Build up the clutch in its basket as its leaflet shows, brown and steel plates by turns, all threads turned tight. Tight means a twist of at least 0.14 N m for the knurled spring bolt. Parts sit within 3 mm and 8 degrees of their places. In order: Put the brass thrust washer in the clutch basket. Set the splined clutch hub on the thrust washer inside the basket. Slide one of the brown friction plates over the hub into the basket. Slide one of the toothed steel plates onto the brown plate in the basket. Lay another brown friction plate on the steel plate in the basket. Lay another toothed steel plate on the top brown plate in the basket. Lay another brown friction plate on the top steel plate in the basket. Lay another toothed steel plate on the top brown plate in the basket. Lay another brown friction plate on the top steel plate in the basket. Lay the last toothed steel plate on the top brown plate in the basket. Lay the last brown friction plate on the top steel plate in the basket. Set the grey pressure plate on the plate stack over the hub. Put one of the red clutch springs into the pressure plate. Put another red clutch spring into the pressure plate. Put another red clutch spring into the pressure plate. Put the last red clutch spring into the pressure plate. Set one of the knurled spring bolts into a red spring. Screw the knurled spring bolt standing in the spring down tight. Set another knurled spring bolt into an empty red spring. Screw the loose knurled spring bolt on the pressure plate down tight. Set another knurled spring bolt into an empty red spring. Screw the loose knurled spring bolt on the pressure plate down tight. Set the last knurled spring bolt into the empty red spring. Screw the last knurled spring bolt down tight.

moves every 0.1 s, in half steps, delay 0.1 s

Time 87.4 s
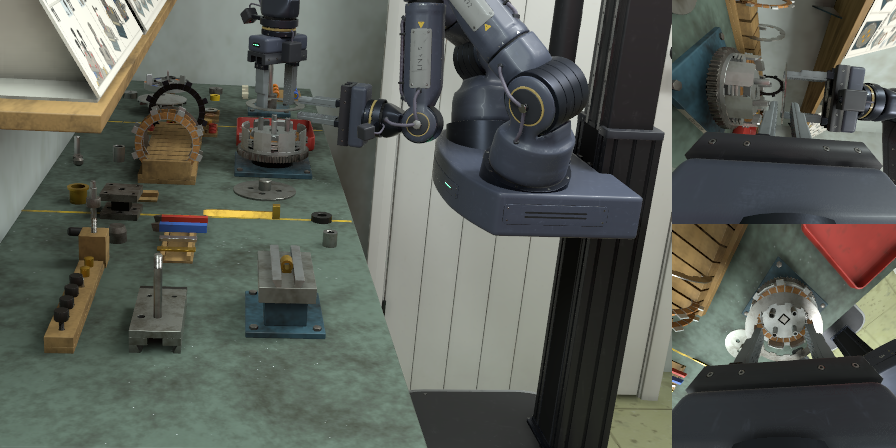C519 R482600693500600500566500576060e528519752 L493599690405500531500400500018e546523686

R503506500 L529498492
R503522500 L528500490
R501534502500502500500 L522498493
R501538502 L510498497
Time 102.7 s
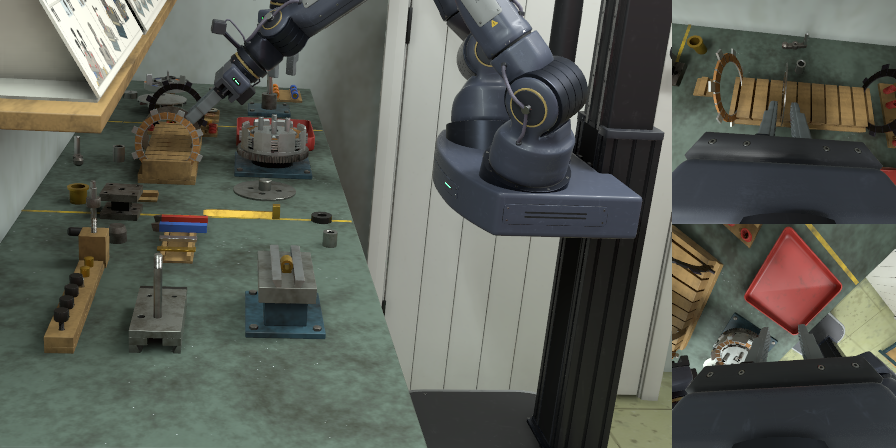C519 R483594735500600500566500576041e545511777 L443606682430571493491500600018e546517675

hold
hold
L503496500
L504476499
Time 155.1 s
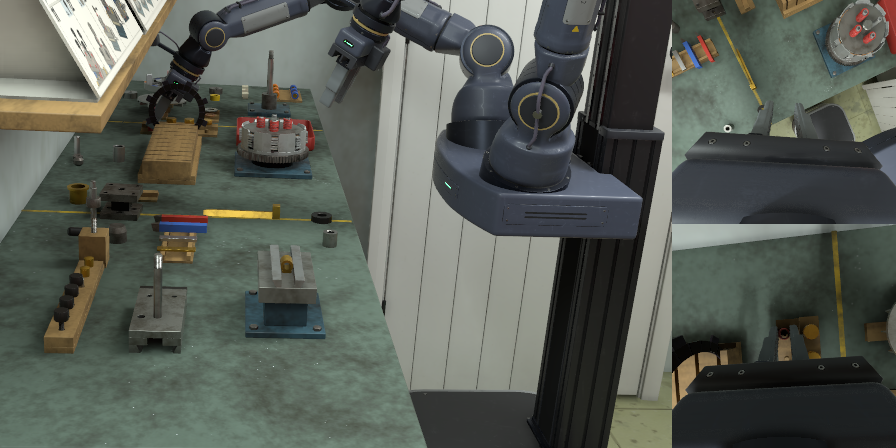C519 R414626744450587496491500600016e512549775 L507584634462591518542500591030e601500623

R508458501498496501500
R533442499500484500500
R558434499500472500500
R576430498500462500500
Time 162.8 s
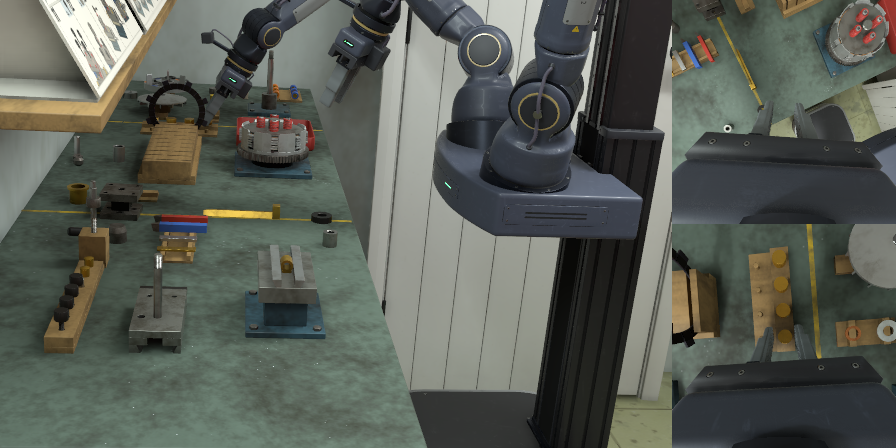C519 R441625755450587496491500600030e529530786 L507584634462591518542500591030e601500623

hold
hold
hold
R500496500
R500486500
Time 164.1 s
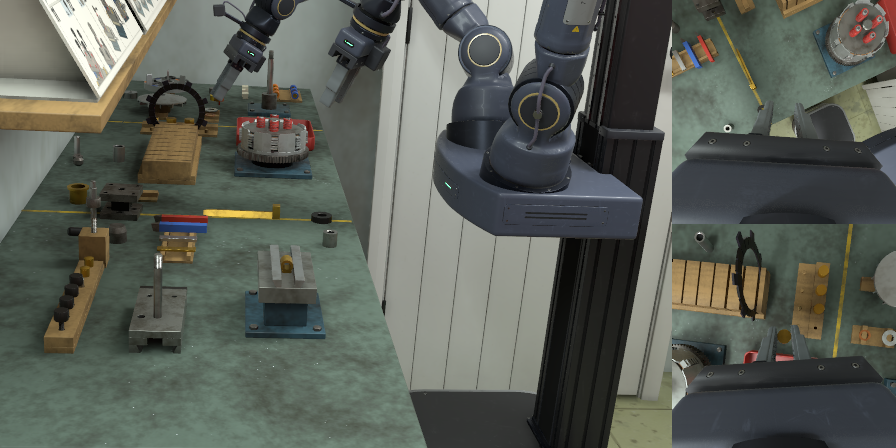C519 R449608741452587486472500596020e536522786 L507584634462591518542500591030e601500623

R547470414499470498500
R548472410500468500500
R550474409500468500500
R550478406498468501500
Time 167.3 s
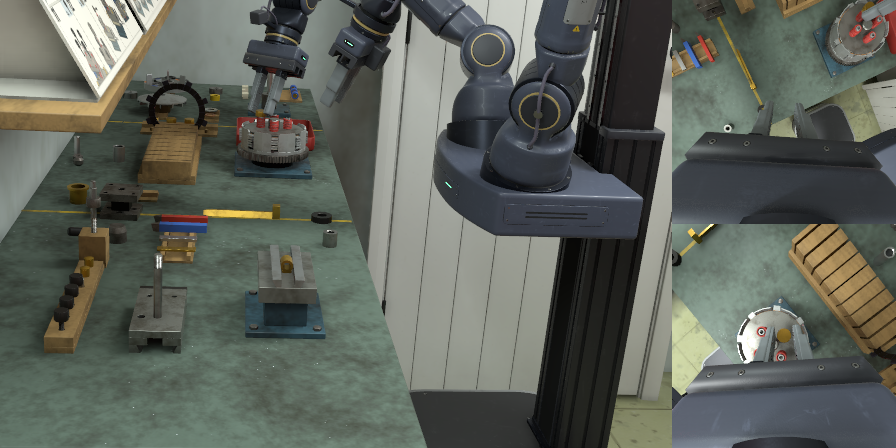C519 R475604692482590461409500542025e526529779 L507584634462591518542500591030e601499623

R506500501530400496500e448556454
R507500502534398504500
R507500505533398509500
R504500505531402516500e482512443
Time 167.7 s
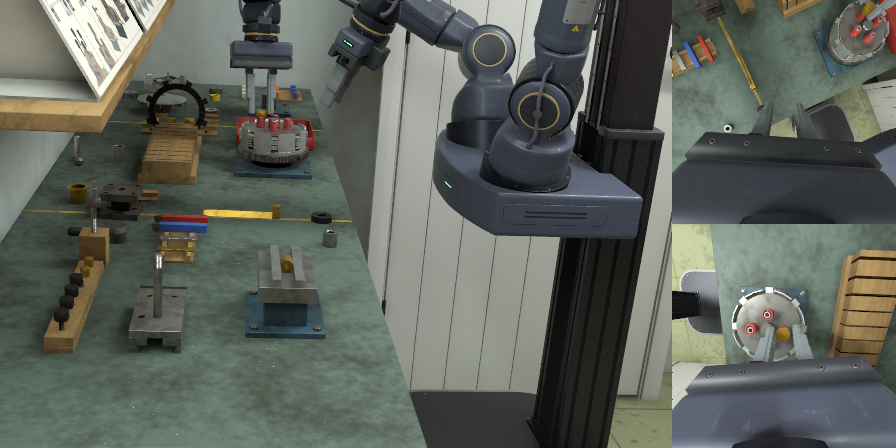C519 R475604692505597477402500479025e515540771 L507584634462591518542500591030e601499623

R501500504525402518500
R500498503517400515500
R500498503509398511500
R501500502502400506500e491518502
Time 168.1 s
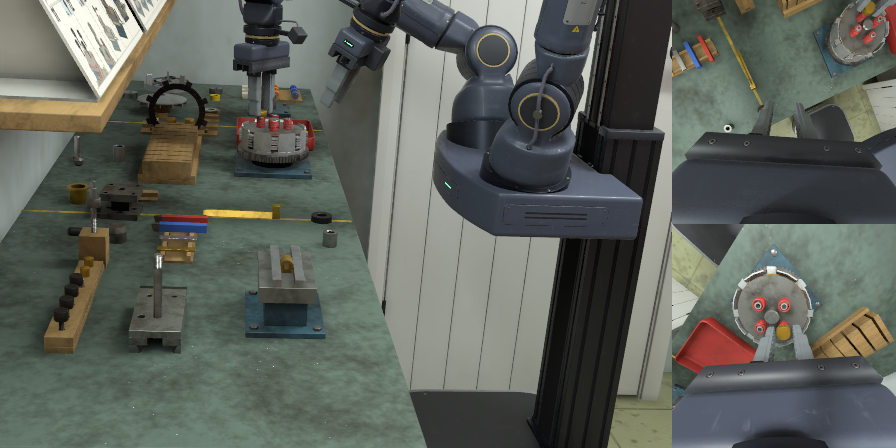C519 R475604693502600499451500413025e513542762 L507584634462591518542500591030e601500623

R502500503500398503500
R502500503500400500500
R501498502500400500500
R503498500500400500500e491522502
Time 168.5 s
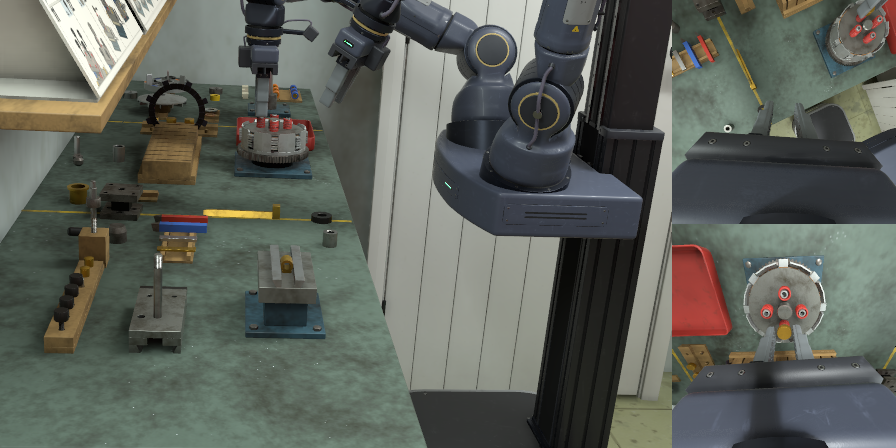C519 R475605693500600500524500403025e511545762 L507584634462591518542499591030e601500623

R501498502500406500500
R501500502500426500500
R501498502500446500500
R503498500500474500500
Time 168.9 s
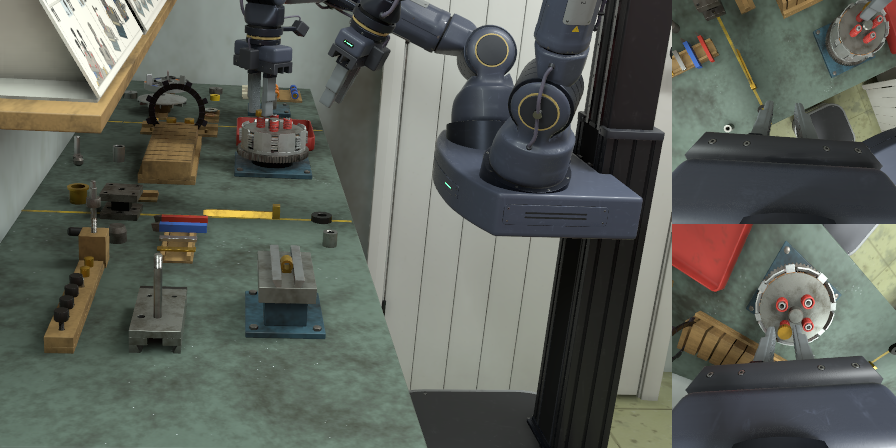C519 R475605693500600501576500435025e510548763 L507584634462591518542499591030e601500623

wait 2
R503500500500500500475
hold
R501498502
hold
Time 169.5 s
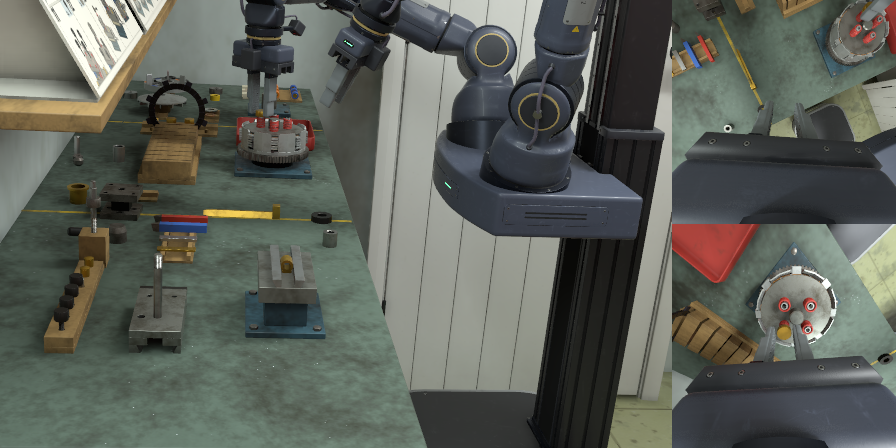C519 R475605693500600501581500441025e510549762 L507584634462591518542499591030e601500623

hold
hold
R501498502500516500500
R501498502498558501500e501496502
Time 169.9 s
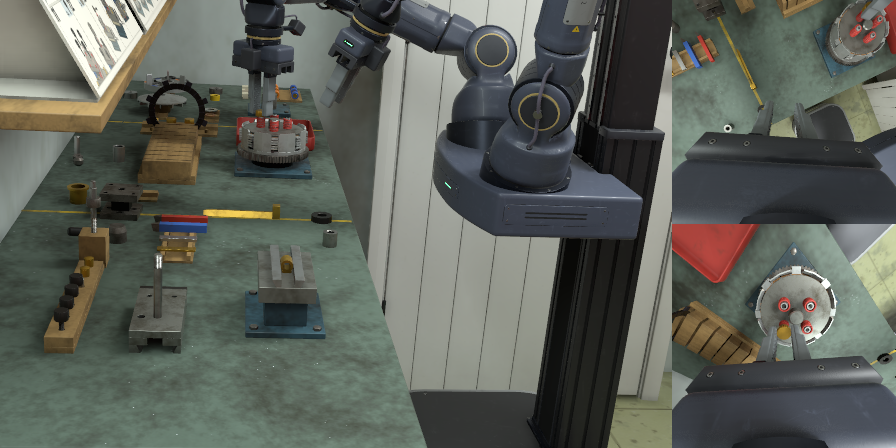C519 R475605693501600501580500440020e510549762 L507584634462591518542499591030e601500623

R501500502498598501500
R502500503500612500500
R504500502500614500500e507482497
R504500502500616500500
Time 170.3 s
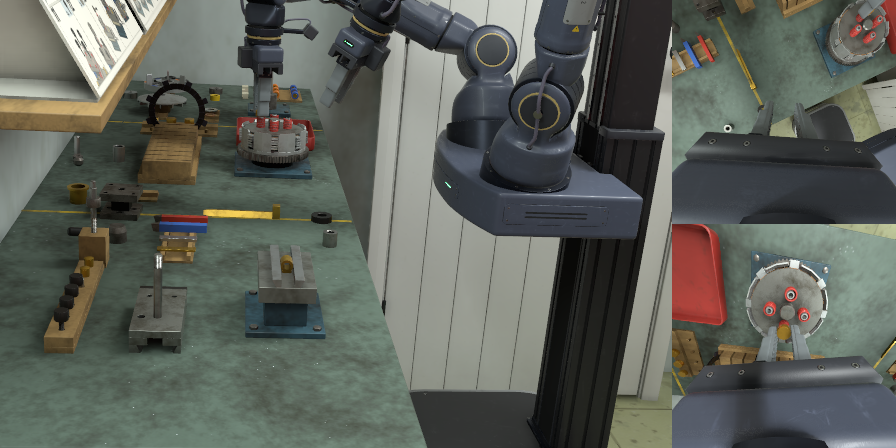C519 R475605693500600500521500402019e511546762 L507584634462591518542499591030e601500623

R504500502500616500500e506484495
R504500502500618500500
R503500500500616500500
R503500500500618500500e508482491
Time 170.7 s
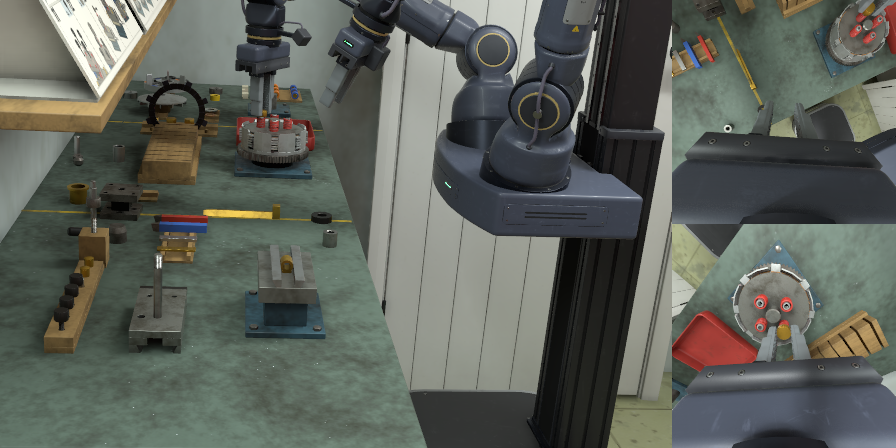C519 R475605693500600500439500421019e513542762 L507584634462591518542499591030e601500623

R503500500500616500500
R503500500500614500500
R503500500500618500500e510482490
R503500500500618500500
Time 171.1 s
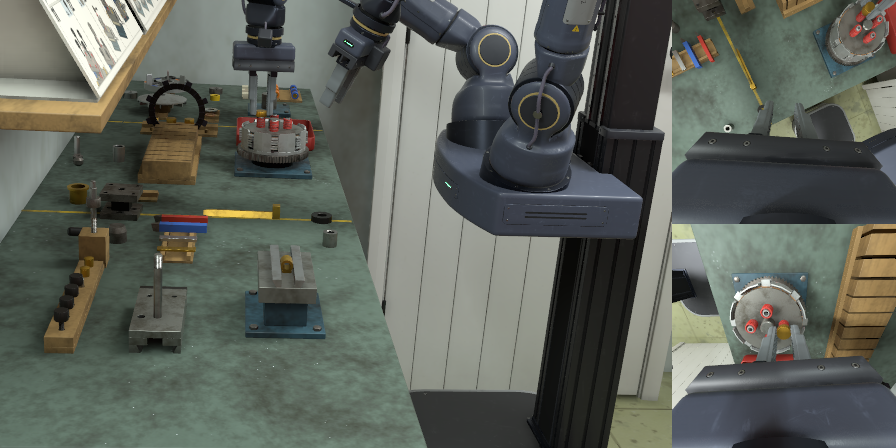C519 R475605693500600500400500494019e515537760 L507584634462591518542499591030e601500623

R503500500500618500500
R503500500501616502500e510482487
R503500500501618502500
R501500502500618500500
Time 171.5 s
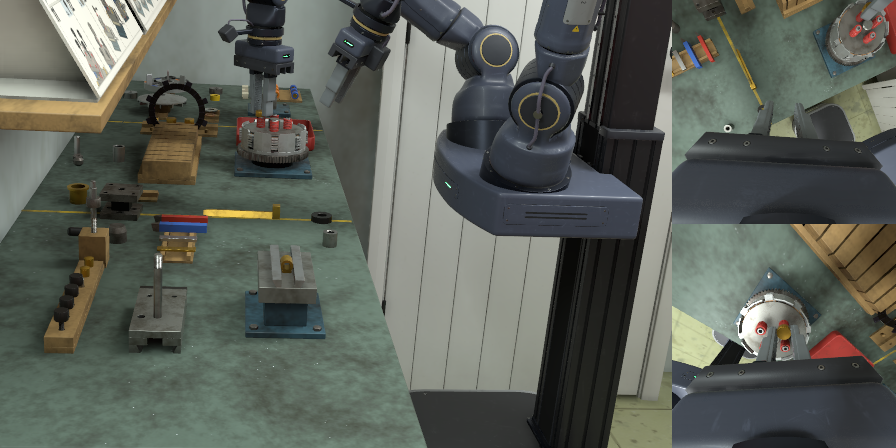C519 R476605693500600501424500565019e518533757 L507584634462591518542500591030e601500623

R501500502500616500500
R501500502501616502500e512484486
R501500502501616502500
R501500502501616502500
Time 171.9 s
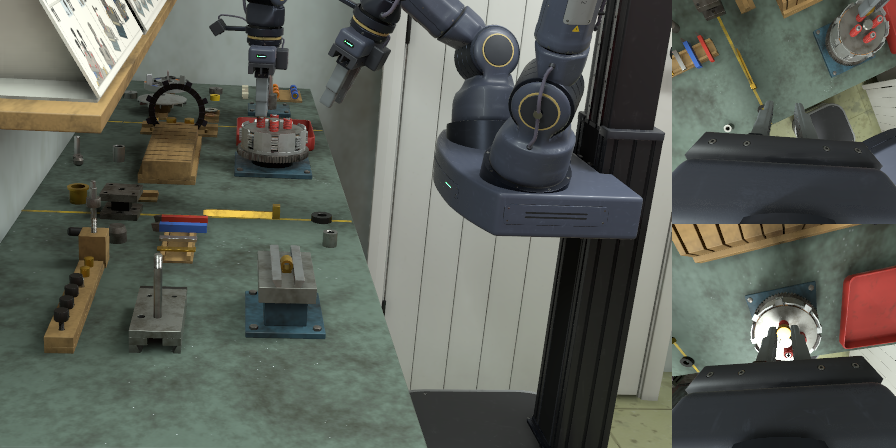C519 R476605693500600500501500600019e521528754 L507584634462591518542499591030e601500623

R501500502501616502500
R501500502501616502500e512488483
R501500502500616500500
R501500502500618500500
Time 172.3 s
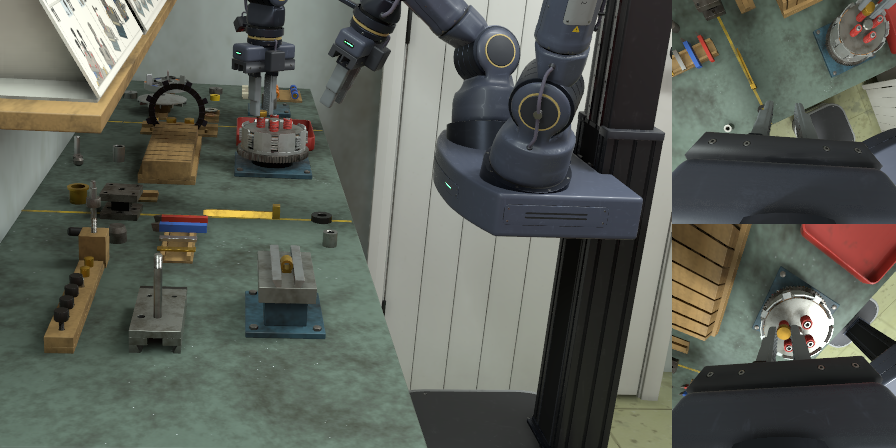C519 R475605693500600500583500555019e524524751 L507584634462591518542499591030e601500623

R502500503500618500500
R502500503500616500500e511488481
R502500503502606499500
R502500503502584499500
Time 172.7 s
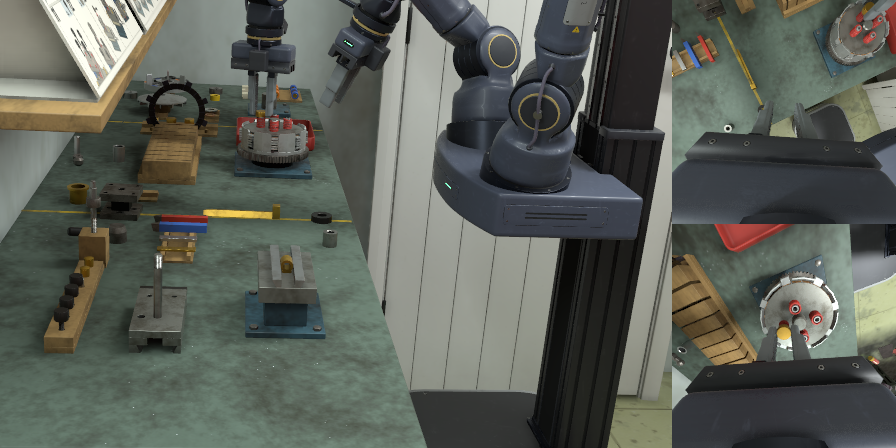C519 R475605693500600500596500471019e527521746 L507584634462591518542499591030e601500623

R504500502500556500500
R504500502500528500500
hold
hold
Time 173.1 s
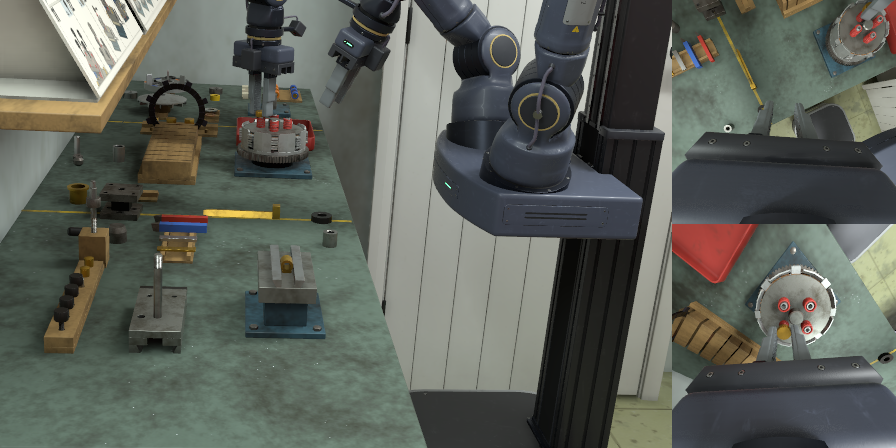C519 R475605693500600500580500440020e529519744 L507584634462591518542499591030e601500623

R504500502500500500510
R504500502500500500505
hold
hold
hold
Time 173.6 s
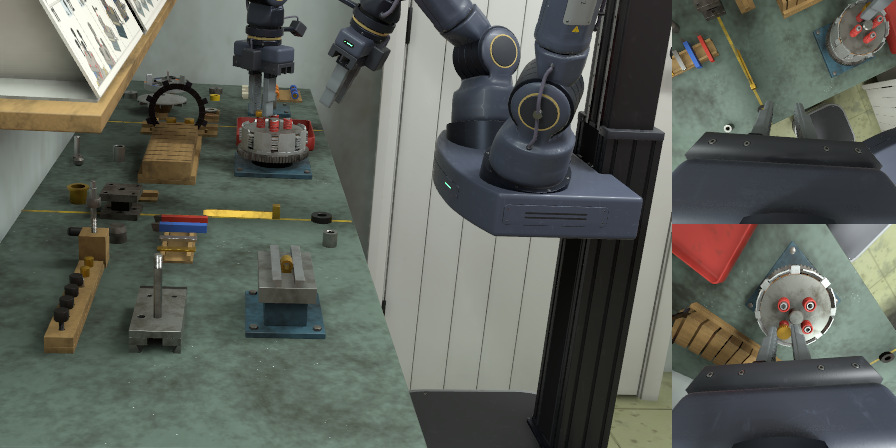C519 R475605693500600500580500439020e529519744 L507584634462591518542499591030e601500623

hold
R501498502500484500500
R501498502500442500500
R501500502500402500500
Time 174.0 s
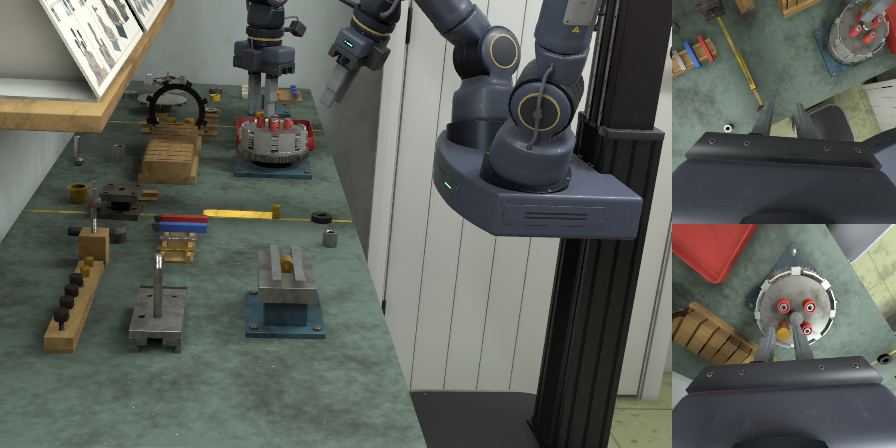C519 R476605693500600500582500443025e529519744 L507584634462591518542499591030e601500623

R501500502500386500500
R501498502500382500500
R501498502500384500500
R501498502500386500500
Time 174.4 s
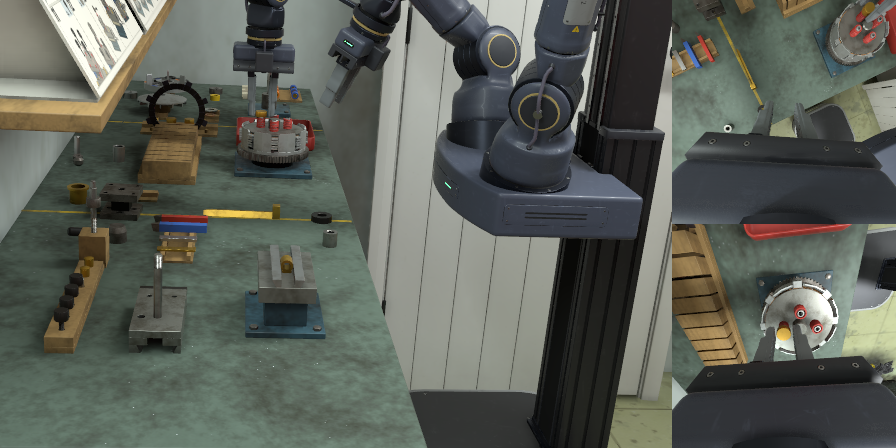C519 R476605693500600500598500519025e526522747 L507584634462591518542499591030e601500623

R501498502500384500500e481522521
R501500502500382500500
R501500502500382500500
R503498500502382499500
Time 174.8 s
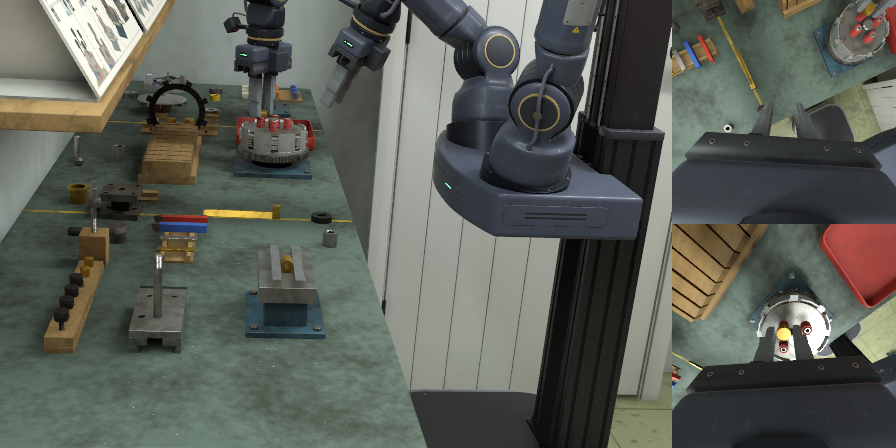C519 R475605693500600500550500587025e523526752 L507584634462591518542499591030e601500623

R503498500502384499500e483522517
R501498502500382500500
R502500503500384500500
R503500500500382500500
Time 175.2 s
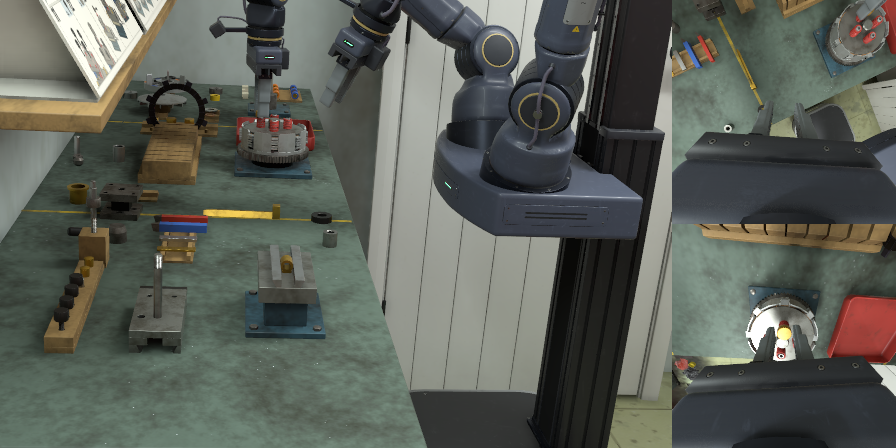C519 R475605693500600501465499594025e520529755 L507584634462591518542499591030e601500623

R501498502500382500500e483526514
R501498502500384500500
R501500502500386500500
R503498500500382500500
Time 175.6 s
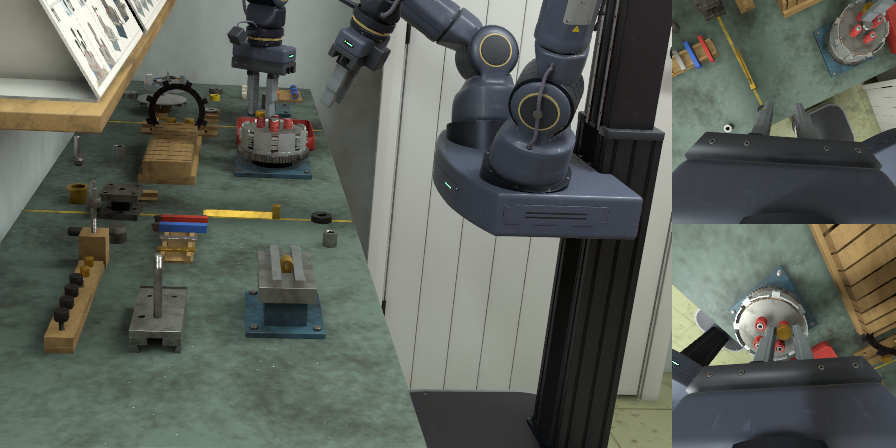C519 R475605693499600500406499534025e517534758 L507584634462591518542499591030e601500623

R503498500500382500500e486524508
R501500502500384500500
R501500502500384500500
R503498500500384500500e487526506
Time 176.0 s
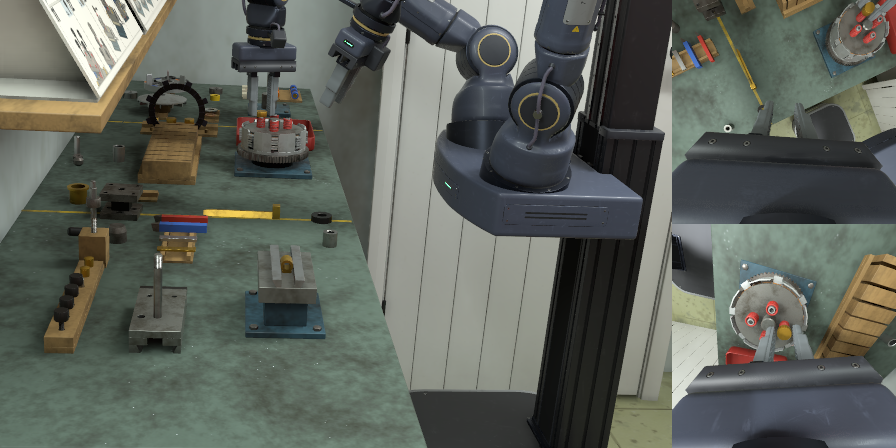C519 R475605693500600500414500449025e515538761 L507584634462591518542499591030e601500623

R501498502500384500500
R501500502500384500500
R501498502500384500500e490522503
R503498500500382500500
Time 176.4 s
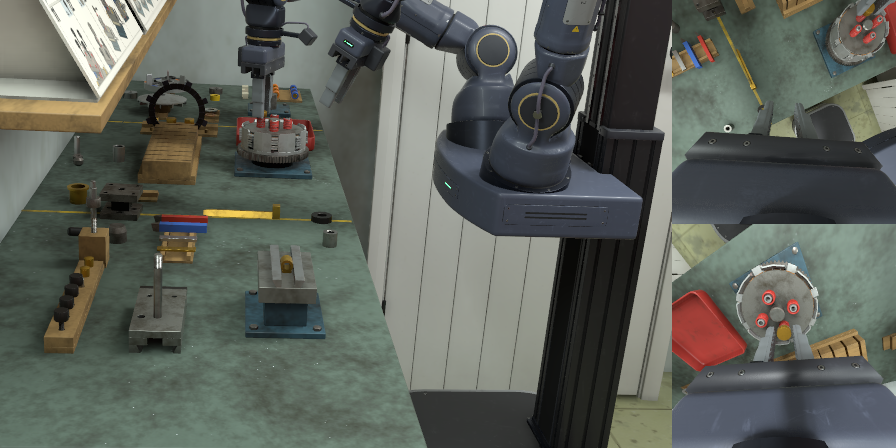C519 R475605693500600500483500401025e512543762 L507584634462591518542499591030e601500623

R503500500500384500500
R503498500500394500500e491522502
R501498502500414500500
R501500502500442500500
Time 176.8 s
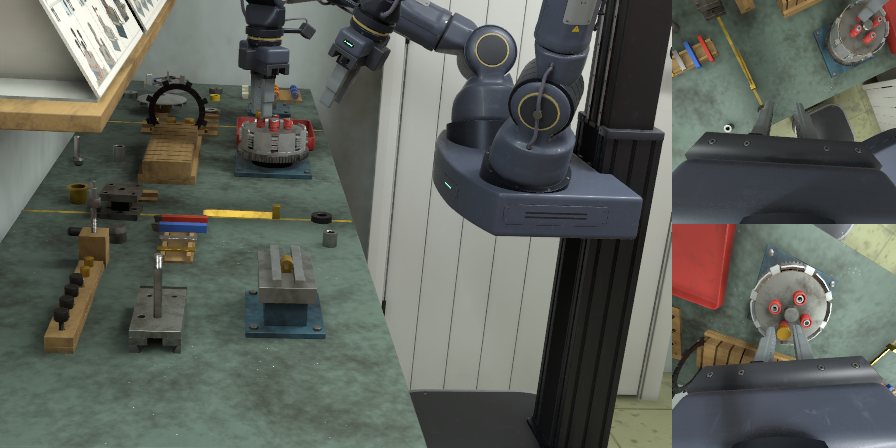C519 R476605693500600500562500422025e511547763 L507584634462591518542499591030e601500623

R501500502500472500500
hold
R503498500
hold
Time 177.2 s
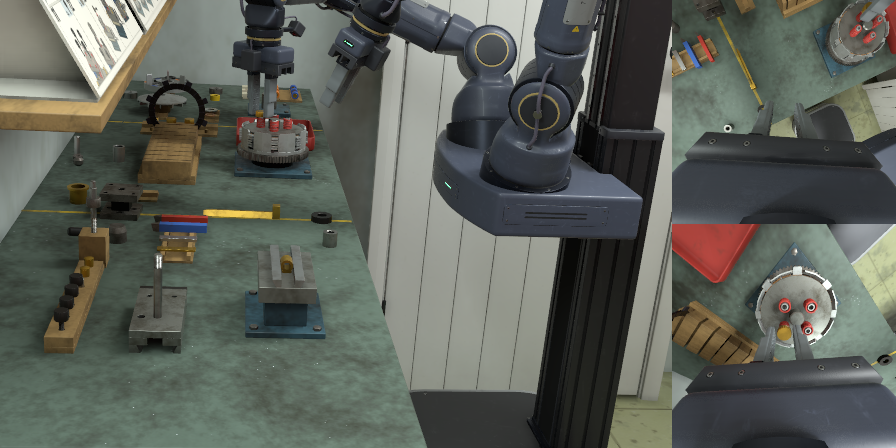C519 R475605693501600501581500441025e510549763 L507584634462591518542499591030e601500623

hold
R501498502500500500475
hold
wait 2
R501498502498502501500
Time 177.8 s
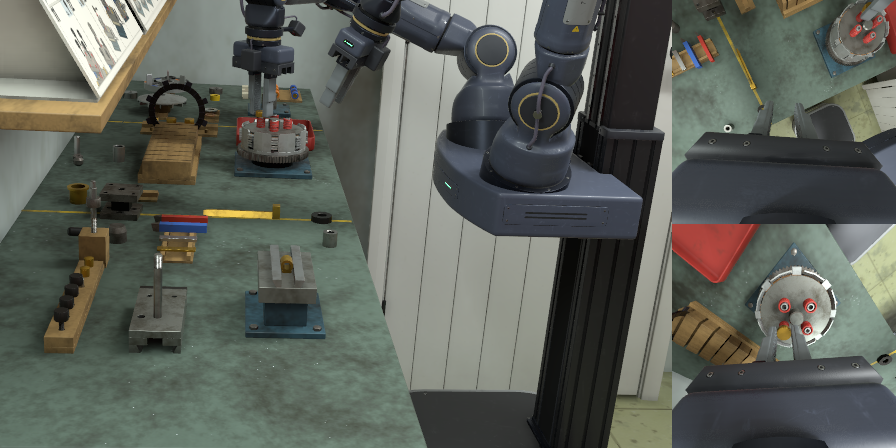C519 R475605693501600501581500441020e510549763 L507584634462591518542499591030e601500623

R501498502500536500500
R501498502500582500500e503490498
R501498502500608500500
R502498503500616500500
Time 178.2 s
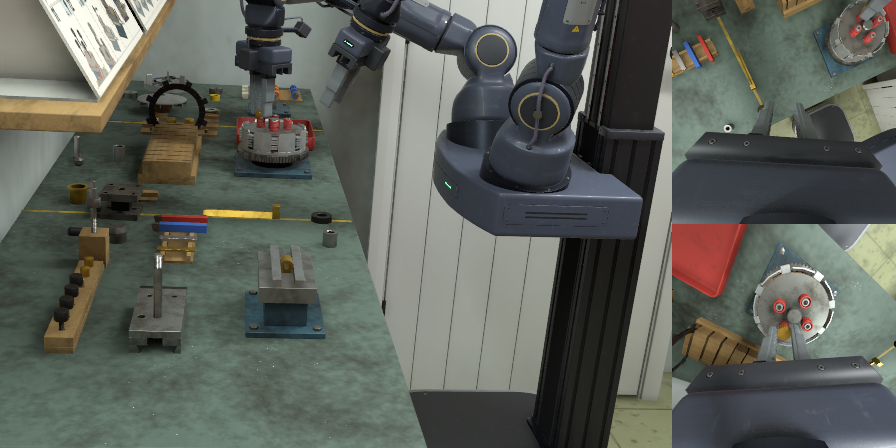C519 R475605693501600500561500421019e510547763 L507584634462591518542499591030e601500623

R502498503501618502500e509480495
R502498503501616502500
R502498503500616500500
R502498503502616499500e507484492
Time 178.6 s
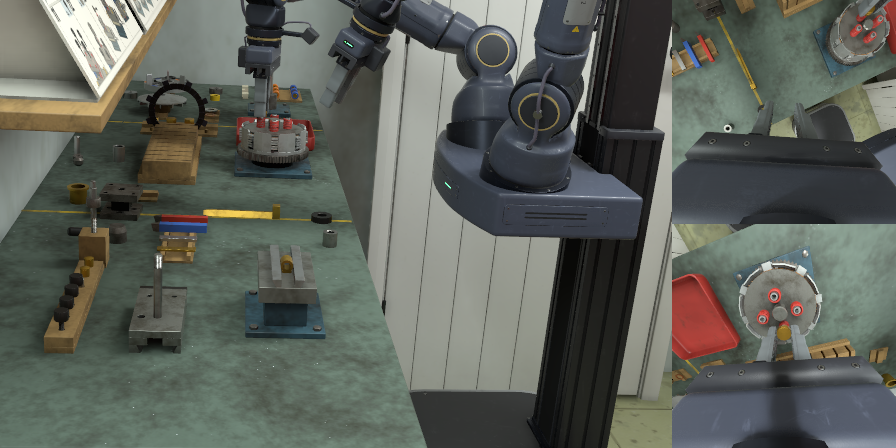C519 R475605693500600500478500402019e513543762 L507584634462591518542499591030e601500623

R502498503502616499500
R502498503500614500500
R502498503502618499500e510482490
R502498503502618499500
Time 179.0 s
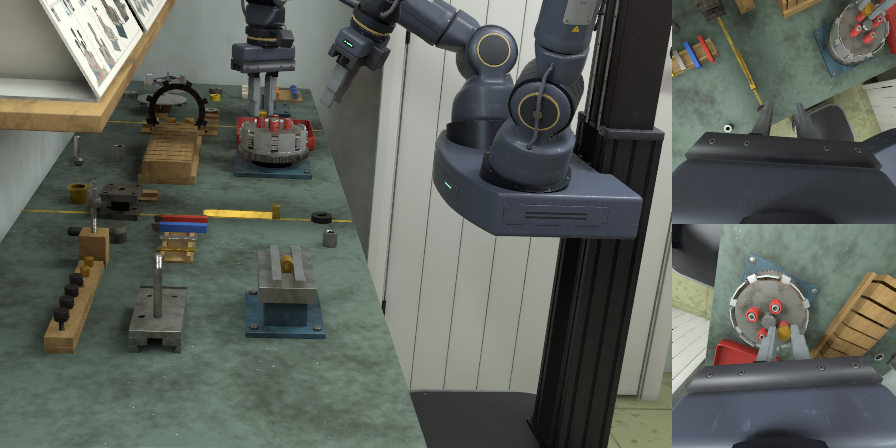C519 R475605693500600499412500453019e515538761 L507584634462591518542499591030e601500623

R502498503502618499500
R502498503502616499500e510482487
R502498503502618499500
R502498503502616499500
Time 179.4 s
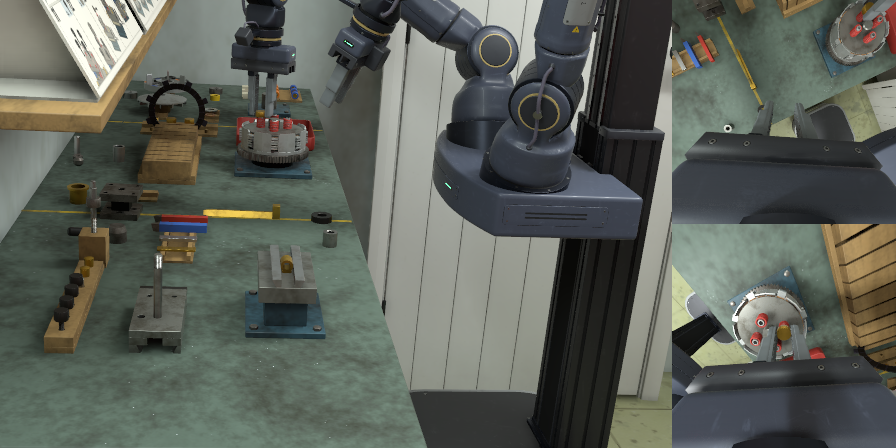C519 R475605693500600500408500538019e517534758 L507584634462591518542499591030e601500623

R502498503502620499500e509484485
R502498503500618500500
R502498503500616500500
R502498503500616500500
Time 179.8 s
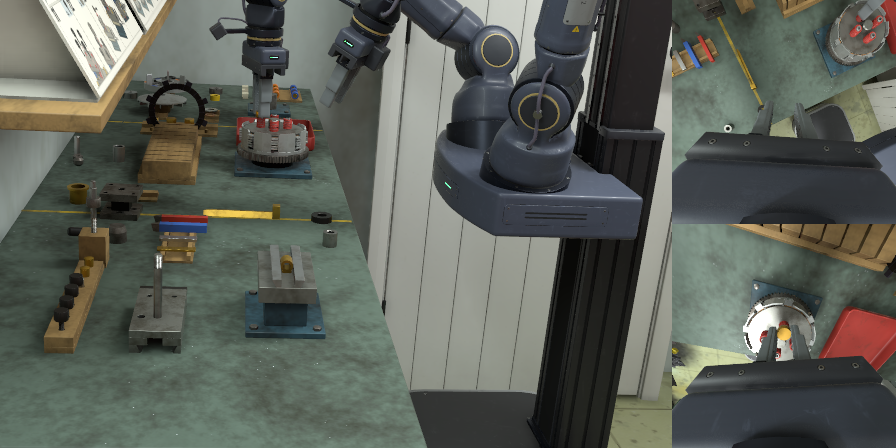C519 R475605693500600500470500595019e520529755 L507584634462591518542499591030e601500623

R502498503502618499500e512484483
R502498503502616499500
R502498503500616500500
R504498502501618502500e514484479
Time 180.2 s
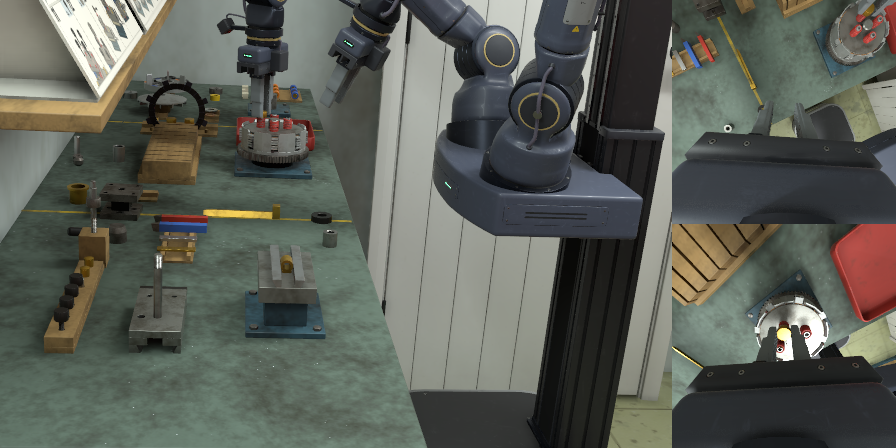C519 R475605693501600500553500585019e523525752 L507584634462591518542499591030e601500623

R502498503503618500500
R502498503502614499500
R502498503500616500500
R502498503500616500500e513490477
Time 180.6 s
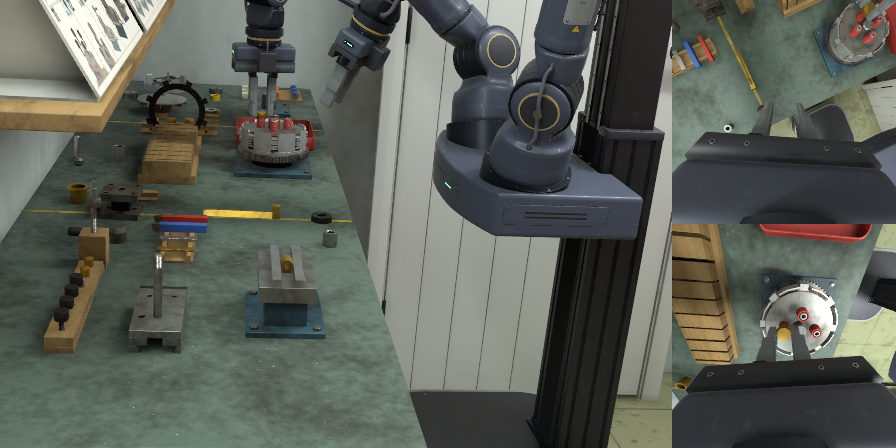C519 R475605693500600500599500514019e526522747 L507584634462591518542499591030e601500623

R502498503502598499500
R502498503502572499500
R502498503502542499500
R502498503500516500500
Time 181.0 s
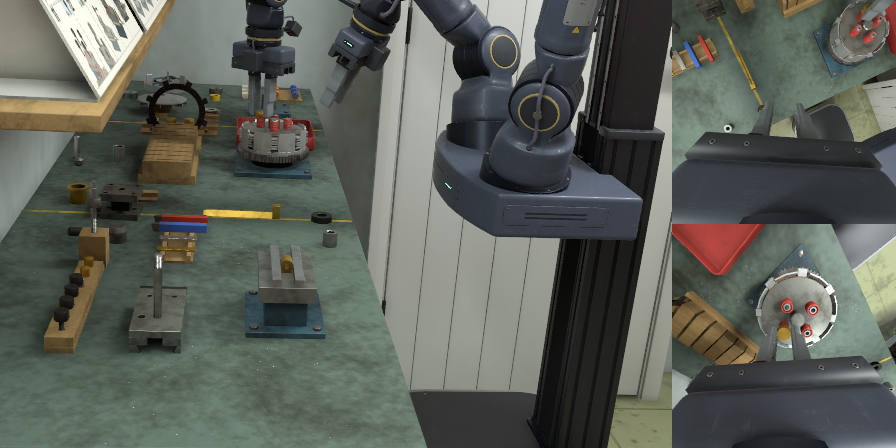C519 R475605693500600500584500445019e529519743 L507584634462591518542499591030e601500623

hold
hold
R502498503500498500510
R502498503500498500505
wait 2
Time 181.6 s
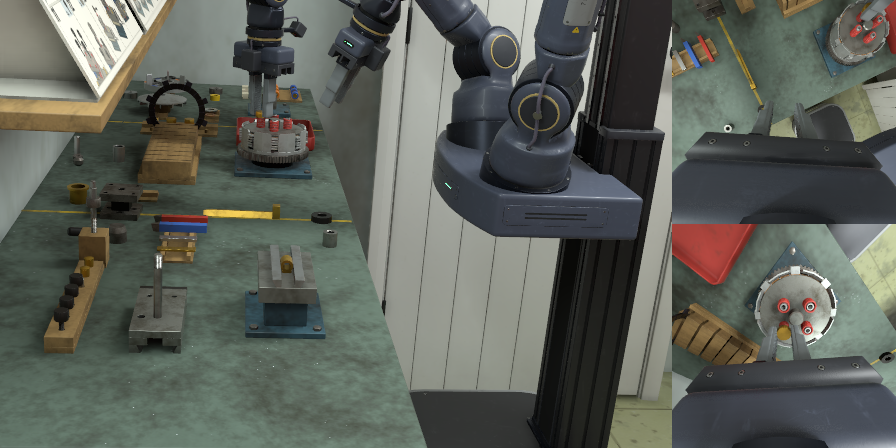C519 R475605693500600500580500439019e530519743 L507584634462591518542499591030e601500623

hold
R503500500500500500500
R502500499500486500500
R502498499500442500500
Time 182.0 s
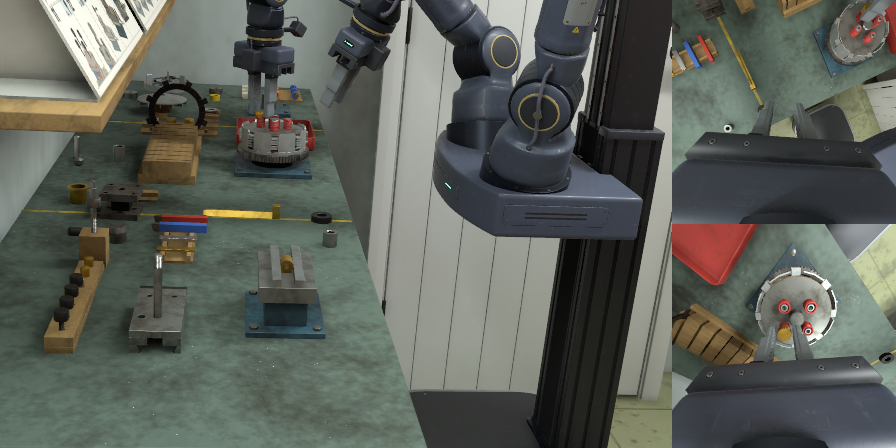C519 R476605693500600500580500439024e530519743 L507584634462591518542499591030e601500623

R501498502500402500500
R502500503500386500500
R501500502500382500500
R503498500500380500500
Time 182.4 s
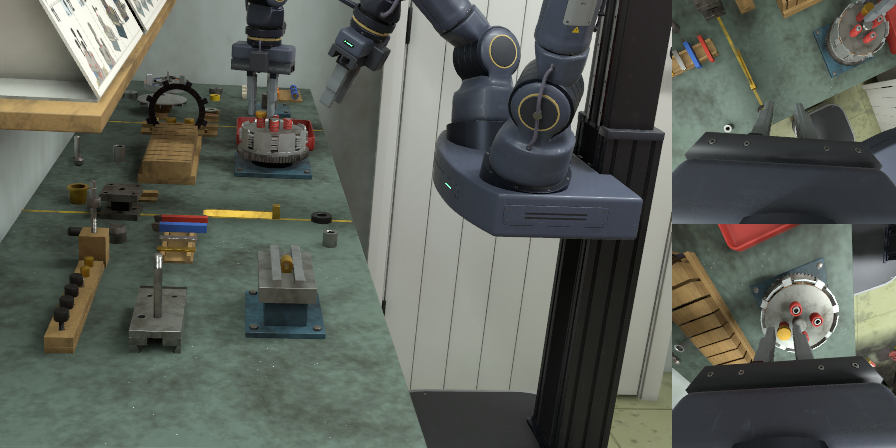C519 R475605693500600500599500484024e528521746 L507584634462591518542499591030e601500623

R503498500500382500500e480518523
R502500503499382498500
R501500502499386498500
R501498502500384500500
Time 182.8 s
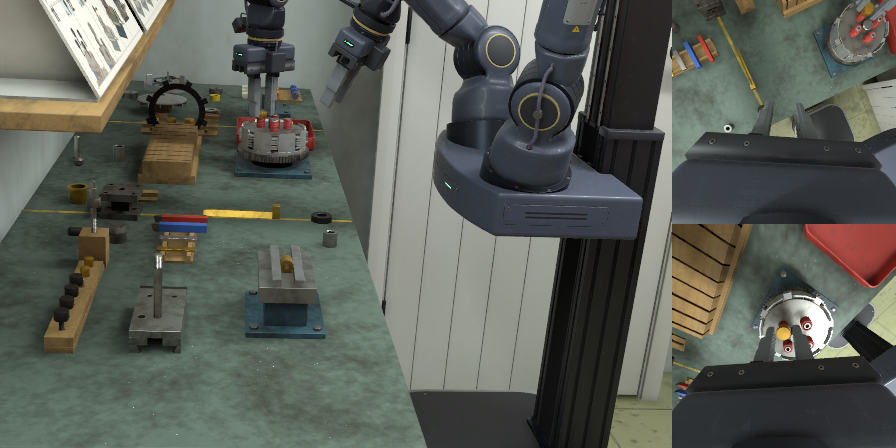C519 R476605693500600500567500574024e524524750 L507584634462591518542499591030e601500623

R503498500500384500500
R501498502500382500500e482524519
R501498502500382500500
R501498502499382498500
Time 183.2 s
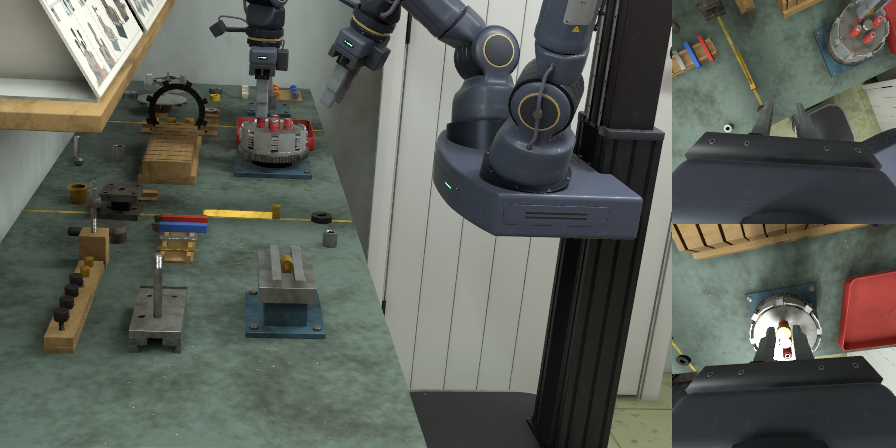C519 R476605693500600500487500599024e521528754 L507584634462591518542499591030e601500623

R503500500499384498500
R501500502498384501500e484524515
R503498500498386501500
R501498502500384500500
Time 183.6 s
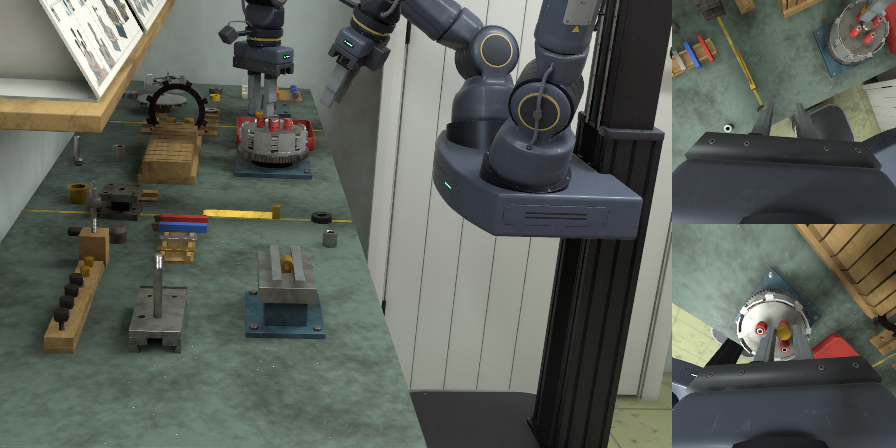C519 R475605693501600500416500554024e518532757 L507584634462591518542499591030e601500623

R501498502500384500500
R503500500500382500500e486526511
R503500500500384500500
R501498502500382500500
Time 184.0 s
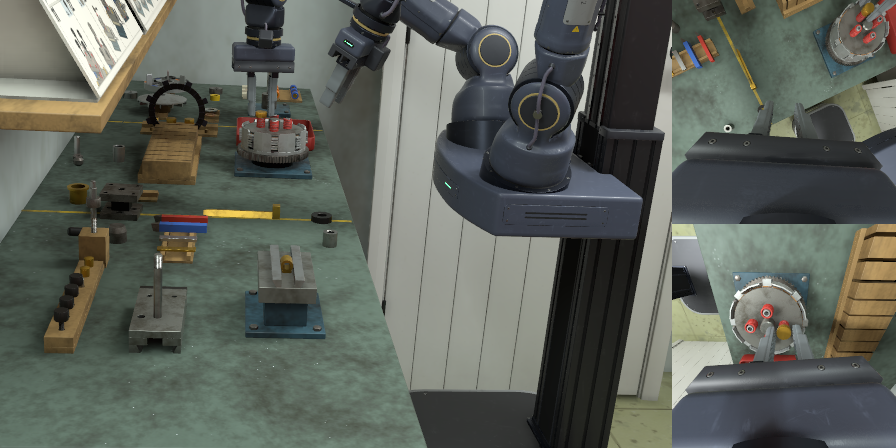C519 R476605693501600500405501470024e515537760 L507584634462591518542499591030e601500623

R501498502500384500500
R501498502498386501500e489524509
R501500502498382501500
R501500502500382500500
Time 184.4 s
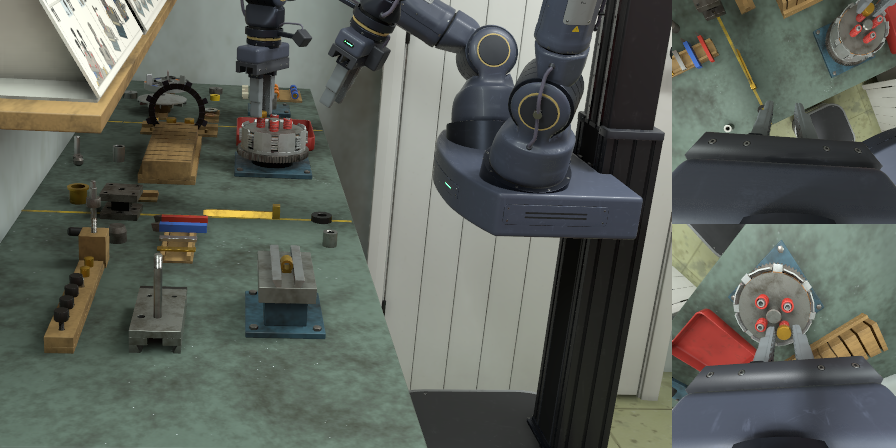C519 R475605693500600500461501408024e513541761 L507584634462591518542499591030e601500623

R501498502500384500500e489522506
R503498500500384500500
R503500500500392500500
R503500500500416500500e494518502
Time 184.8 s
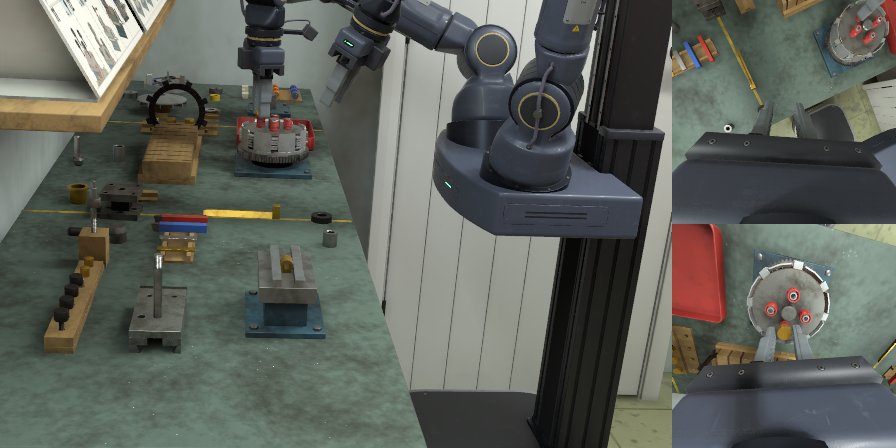C519 R475605693500600500547500412024e511546762 L507584634462591518542499591030e601499623

R501498502499444498500
R502498503500472500500
hold
hold
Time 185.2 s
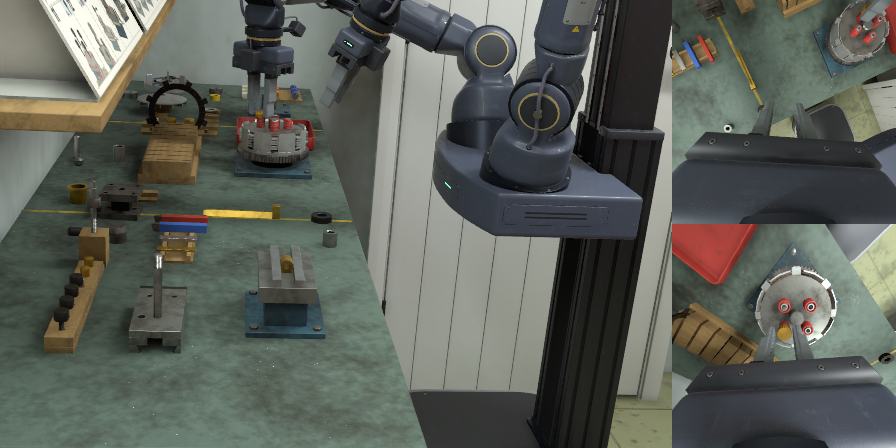C519 R476605693500600501580500441024e510548763 L507584634462591518542499591030e601500623

hold
R500498500500500500476
hold
hold
